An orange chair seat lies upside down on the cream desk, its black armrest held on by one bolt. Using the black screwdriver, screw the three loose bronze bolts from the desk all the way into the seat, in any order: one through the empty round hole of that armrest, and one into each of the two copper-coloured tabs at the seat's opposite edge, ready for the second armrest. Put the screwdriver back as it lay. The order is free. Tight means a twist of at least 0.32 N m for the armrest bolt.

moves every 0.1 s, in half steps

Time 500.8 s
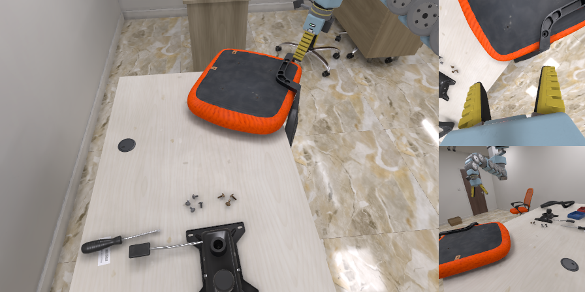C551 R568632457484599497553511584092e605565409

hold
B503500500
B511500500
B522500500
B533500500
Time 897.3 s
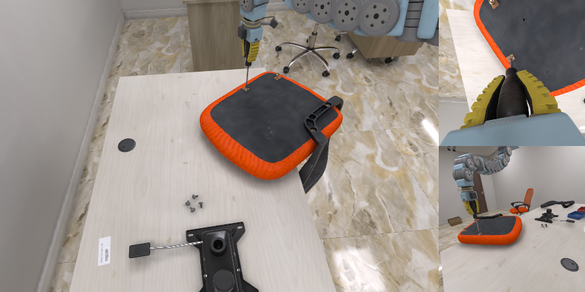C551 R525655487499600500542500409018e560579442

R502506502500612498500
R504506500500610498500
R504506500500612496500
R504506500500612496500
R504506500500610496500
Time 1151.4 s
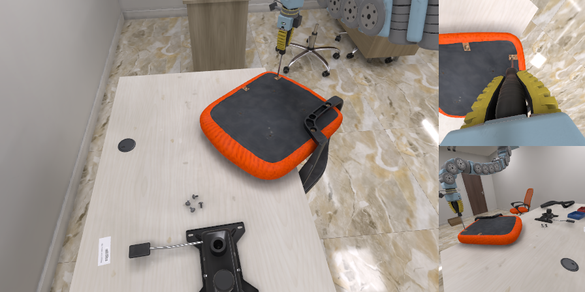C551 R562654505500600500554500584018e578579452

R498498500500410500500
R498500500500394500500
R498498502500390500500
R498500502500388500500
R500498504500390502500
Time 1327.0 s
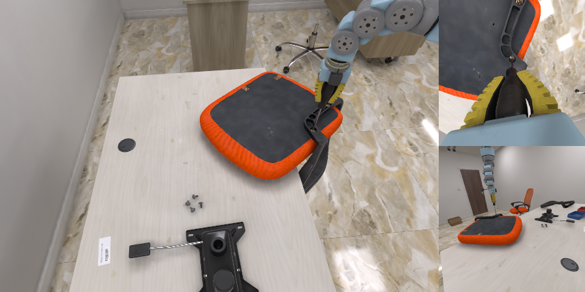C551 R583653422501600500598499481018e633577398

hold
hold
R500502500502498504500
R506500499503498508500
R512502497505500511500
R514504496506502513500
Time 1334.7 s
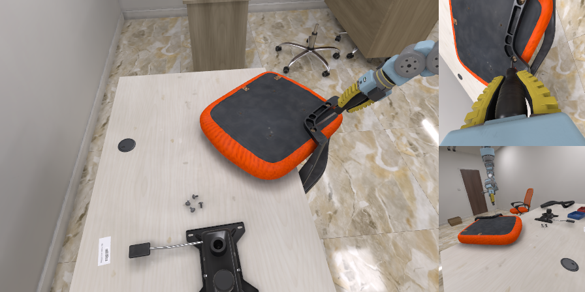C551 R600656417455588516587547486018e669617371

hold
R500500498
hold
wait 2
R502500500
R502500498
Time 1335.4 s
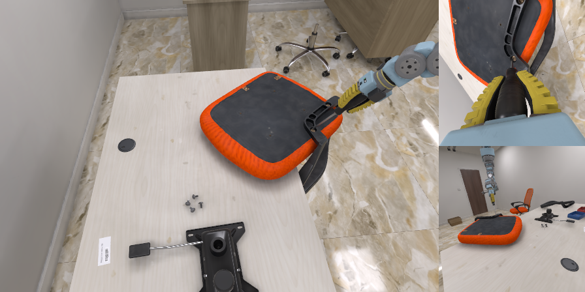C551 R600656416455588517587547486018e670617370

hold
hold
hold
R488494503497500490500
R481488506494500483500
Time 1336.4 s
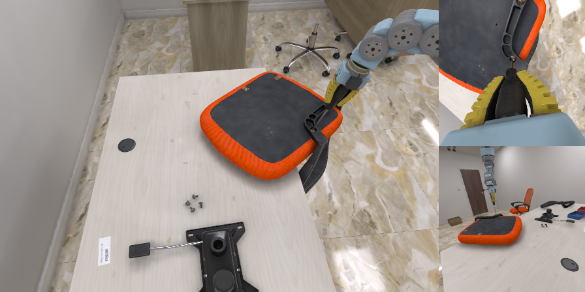C551 R589652420484598506597517482018e649599385

R473492507494500479500
R477494507494500483500
R481496508494500487500
R483496508495500489500
R491498505495500491500
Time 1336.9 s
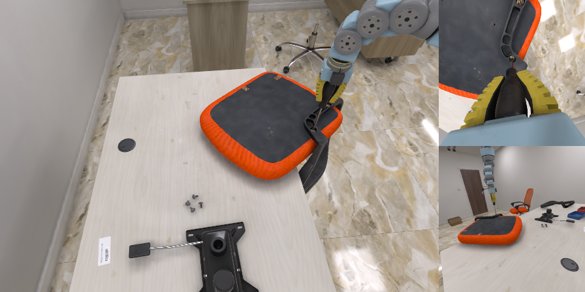C551 R583652422500600501598500481018e635580396

hold
R500498498
hold
hold
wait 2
R500500500
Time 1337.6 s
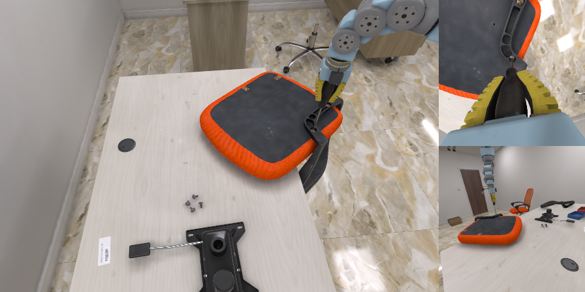C551 R583652422500600500598500481018e634577398

R500502500
R500504500
hold
hold
hold
R500500500
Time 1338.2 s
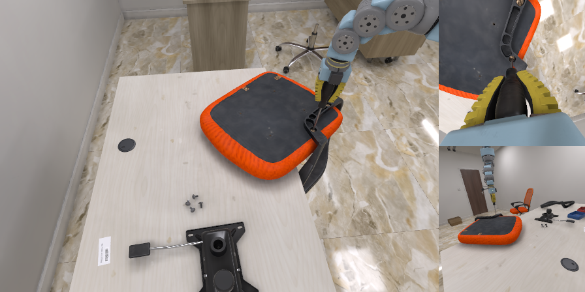C551 R583652422501600500598499481018e634577398

hold
R500502502
hold
hold
R500502500
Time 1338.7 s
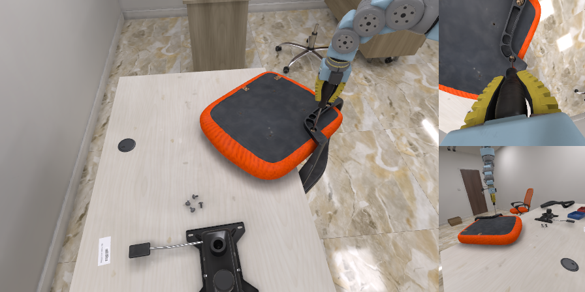C551 R583652422500600500598500482018e634577399

hold
hold
hold
R500500500
hold
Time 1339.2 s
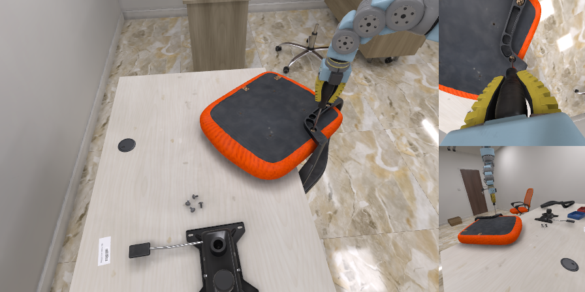C551 R583652422500600500598500481018e634577398

hold
R500500502
hold
hold
R500502500
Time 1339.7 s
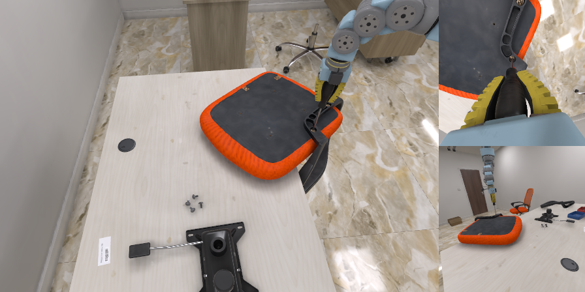C551 R583652422500600500598500482018e634577398

R500506498
hold
hold
hold
R502502500
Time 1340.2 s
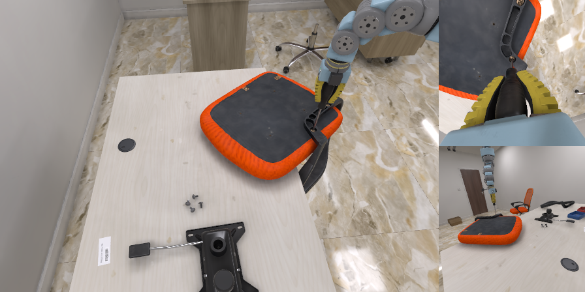C551 R583653422501600500598500481018e634577398

R504502500
R506502499
hold
R504502498
hold
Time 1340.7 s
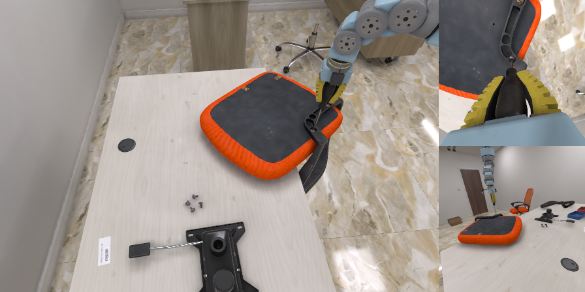C551 R584653422499600500598501481018e635580397

hold
R502500500
hold
R502498500
hold
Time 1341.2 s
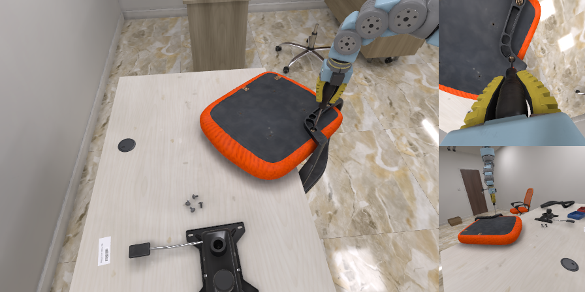C551 R584653422499600500598501481018e635580397

hold
hold
R496502500
R492504503
hold
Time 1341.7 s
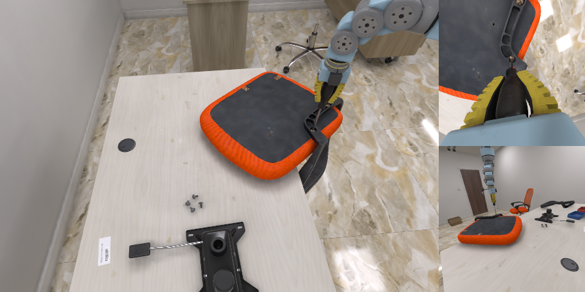C551 R583653422501600500598499481018e633576399

hold
R500502500
hold
hold
hold
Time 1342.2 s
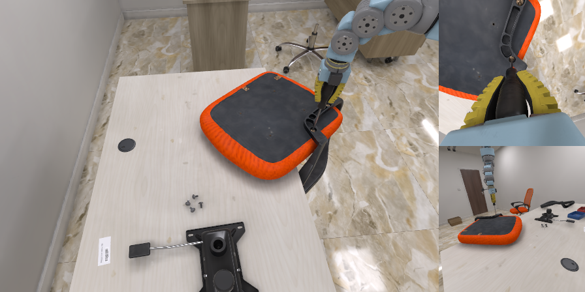C551 R583653422501600500598499481018e633576399

R500500500500508502500
R500500498502548502500
R500500500502588502500
R500500502500604502500
R500500504500608502500
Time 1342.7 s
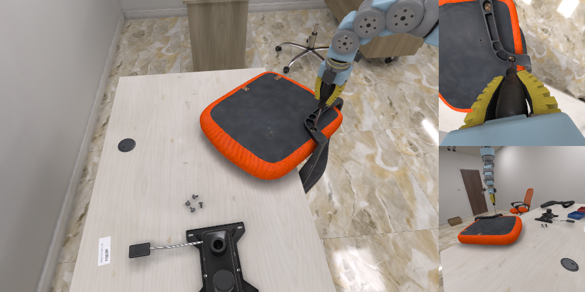C551 R584653422500600499566499425018e634579397

R498500502502610500500
R498498500502610500500
R498498502502608500500
R498500502502608500500
R500498502502608500500
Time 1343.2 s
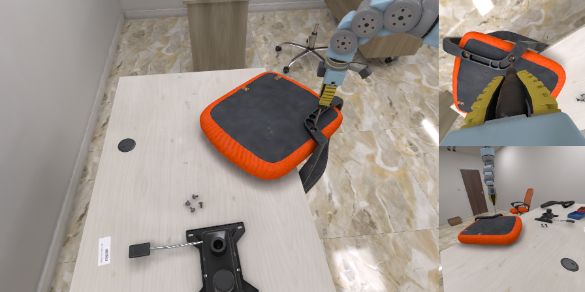C551 R583653422501600499468499405018e632579396

R502498498504608502500
R500500500504610500500
R498500500502608500500
R502498500502608502500
R502498500502608502500
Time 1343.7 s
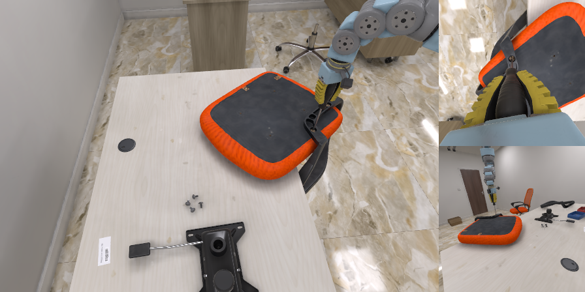C551 R584653422500600500404500471018e633580394

R498500502500608500500
R498500500502608500500
R500498500502610500500
R500498500502612500500
R498498500502610500500e480462484
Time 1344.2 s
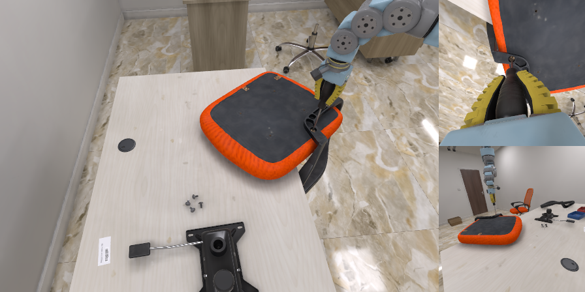C551 R583653422500600500428500569018e630576392

R500498500502606500500
R500496498502596500500
R500496498502560500500
R500496498502522500500
hold
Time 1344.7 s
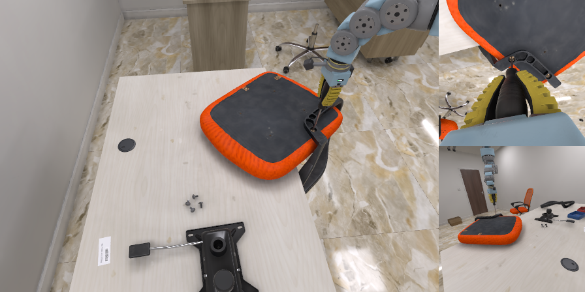C551 R583653422500600501488499599018e626567390

hold
hold
hold
R500502500
R500504500
hold
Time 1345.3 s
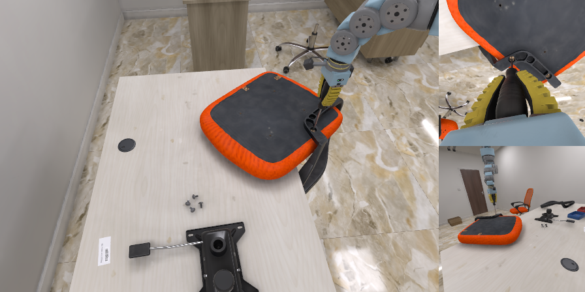C551 R583653422500600501488499599018e626567390

hold
R500502500500500500500
hold
hold
R500500498
R500500500500492500500
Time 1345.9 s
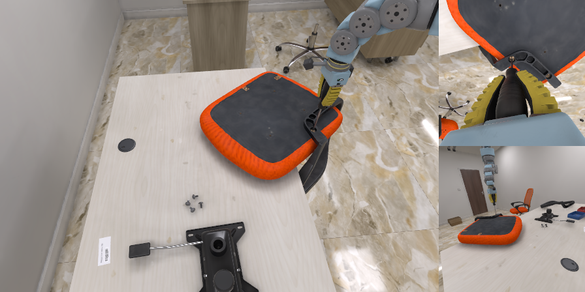C551 R583653422500600501488499599018e626567390

R500500500500454500500e504518502
R502500500500416500500
R500500500500400500500e521552508
R502502502500394500500
R502502504498394500500
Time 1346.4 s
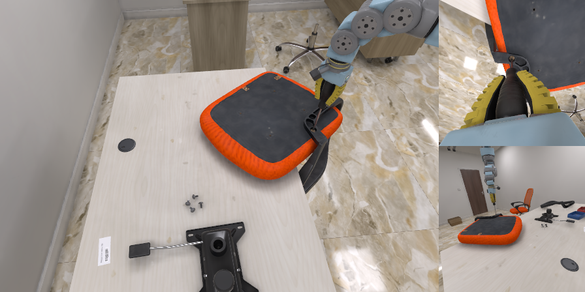C551 R583652422501600501430500572018e631576391

R500504504498394500500
R498502500500394498500
R500502500500396500500
R500502500500394500500
R500502504498394500500
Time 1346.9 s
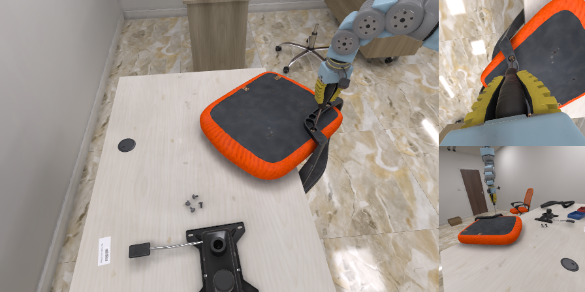C551 R583653422500600501405501468018e632580394

R500502502500396500500
R500500502500396500500
R500500502500394500500
R500500502500394500500
R500500500502394500500
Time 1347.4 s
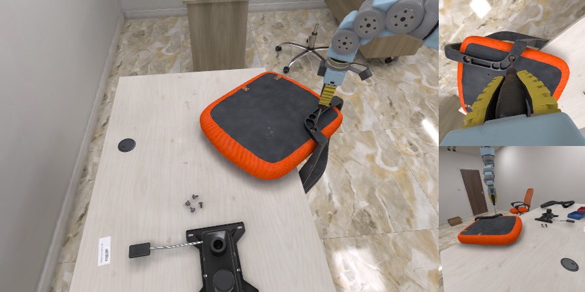C551 R583653422500600500477500403018e633580395

R500500500502394500500
R498500502500394500500
R498500502500394500500
R498500500502394500500
R498498500502396500500
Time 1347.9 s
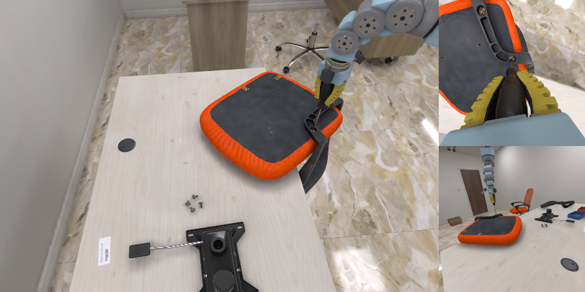C551 R583653422500600500564500423018e633579396

R498498502500396500500
R498498500500394500500
R500498502500394502500
R498498500500394500500
R498498500500396500500
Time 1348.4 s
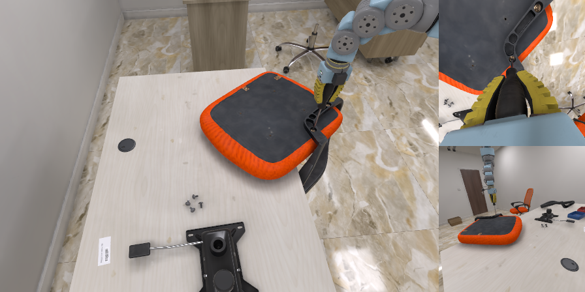C551 R583653422501600500597499524018e633573400

R502496500500402502500
R502498500500440502500
R498498500500480500500
R498498500
hold
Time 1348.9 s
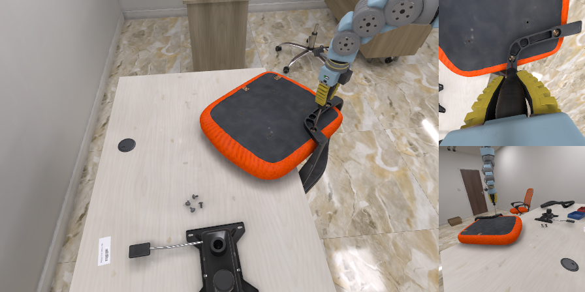C551 R583653422501600500576499565018e633568402

hold
R498498500
hold
hold
R498502500
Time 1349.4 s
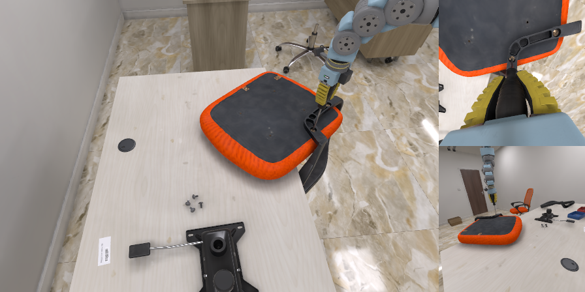C551 R583653422501600500576499565018e633568402

hold
hold
hold
hold
R500496500
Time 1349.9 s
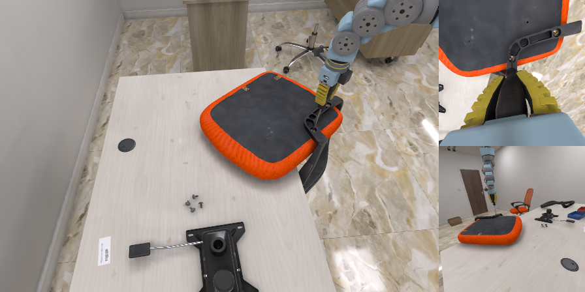C551 R583653422501600500576499565018e633568402

R500488500e503486508
R502480500498504502500e507480511
R502474498498512500500e511480505
R506484485500522500500
R511496477500530500500
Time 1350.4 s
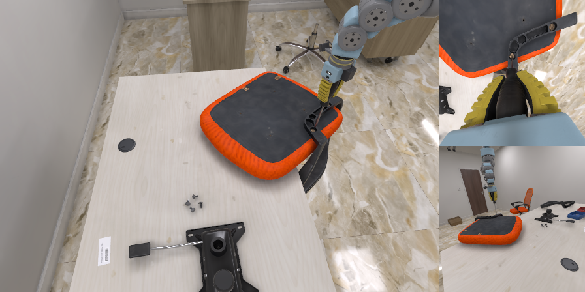C551 R584648420500600501582500558018e635564403

R514500478498536500500
R513500476498536500500
R512500479498536498500
R512500479498536498500
R511500475500536500500
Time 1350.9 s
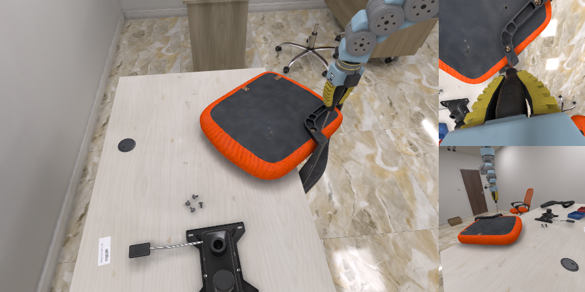C551 R587648414500600501597500523018e639563401

R513502476500536500500
R512500479498536500500
R512498481498536500500
R512498479500536500500
R511498477500536500500
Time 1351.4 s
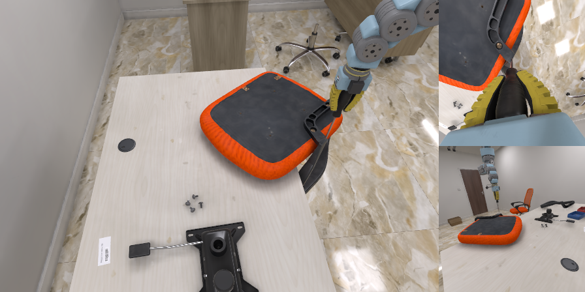C551 R591648407500600501599500488018e643562399

R511498477500536500500e517508486
R514500480498536500500e517510492
R511500477498536500500e513504492
R510498481500534500500e509496493
R508498481500526500500
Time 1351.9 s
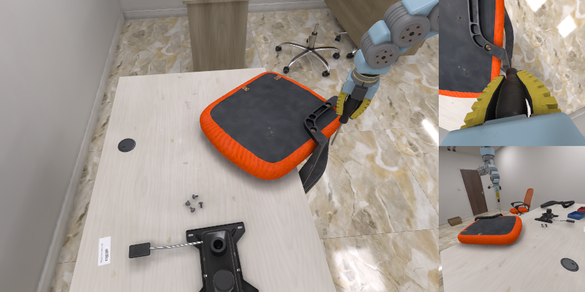C551 R594648401500600500590500456018e647563396

R503498490500520500500
R503500488500516498500
R507498487500516500500
R507498487500520500500e456404489
R515498490500530500500e455402475
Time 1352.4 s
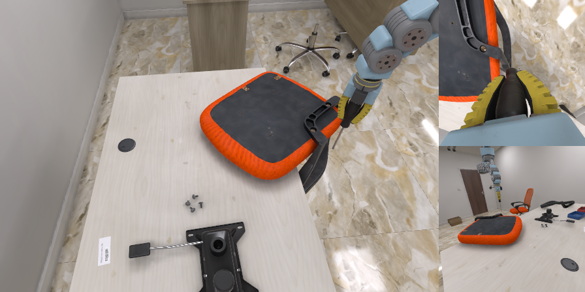C551 R595650397501600500584499445018e645557394

R517496488500540500500e456416465
R510518499502540500500e458452469
R504550502502530500500
R501572494502510500500
R501584492
